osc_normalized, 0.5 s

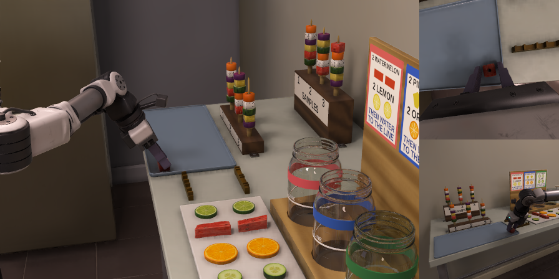R 640 67 30, 48 16 -86, 32 -95 0, 36. Base. Camera 839 -1265 643, -6 92 -39, 100 5 -4

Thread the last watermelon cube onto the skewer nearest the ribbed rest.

[0.000, 0.000, 0.027, 0.000, 0.000, 0.000, 0.62, 0.000, 0.000, 0.000]
